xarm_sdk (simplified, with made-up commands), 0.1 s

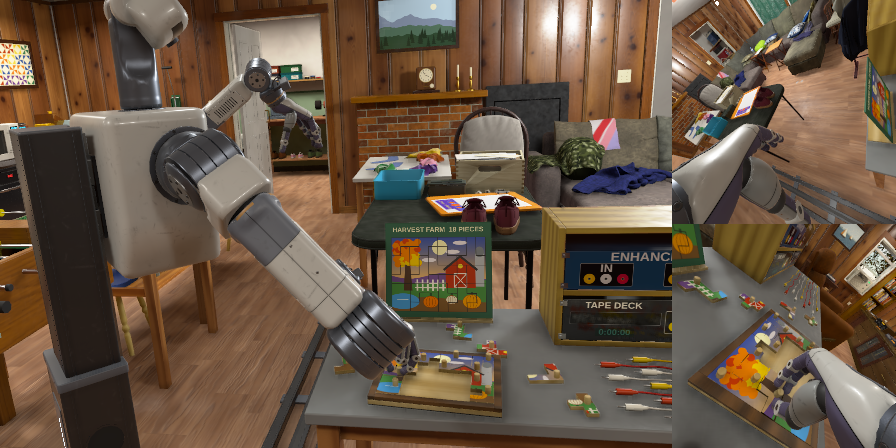R 429 -226 37, 6 0 -100, 67 -74 4, 14, tips 15 32 124, 25 61 126, 6 59 125, -10 42 59, -23 41 53. L 551 295 446, 0 0 -100, -100 0 0, 96, tips 15 12 123, 21 -106 124, 4 -106 125, -13 -107 122, -28 -104 102. Base. Camera -242 -1014 611, 55 80 -25, 82 -57 -6
right.set_servo_cartesian([429.1, -225.6, 37.3, 177.8, -2.6, 42.3])
right.set_gripper_position(121)
right.move_thumb(14.7, 31.8, 123.9)
right.move_index(24.6, 61.5, 126.1)
right.move_middle(6.0, 59.4, 125.3)
right.move_ring(-10.2, 41.8, 58.6)
right.move_little(-22.8, 41.0, 53.1)
left.set_servo_cartesian([550.8, 295.5, 446.1, 180.0, 0.0, -90.0])
left.set_gripper_position(850)
left.move_thumb(15.1, 12.0, 123.1)
left.move_index(21.1, -105.7, 124.2)
left.move_middle(4.0, -106.2, 125.3)
left.move_ring(-12.5, -106.9, 121.5)
left.move_little(-28.1, -104.4, 102.2)
base.move(0.0, 0.0, 0.0)

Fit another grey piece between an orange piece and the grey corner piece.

right.set_servo_cartesian([430.9, -214.2, 52.6, 177.9, -2.3, 44.9])
right.set_gripper_position(156)
right.move_thumb(14.8, 31.2, 124.0)
right.move_index(24.1, 62.5, 125.6)
right.move_middle(6.0, 63.3, 125.3)
right.move_ring(-10.2, 41.8, 60.6)
right.move_little(-21.8, 40.0, 55.6)
left.set_servo_cartesian([550.6, 295.6, 446.4, 180.0, 0.0, -90.0])
base.move(0.1, 0.1, 0.0)
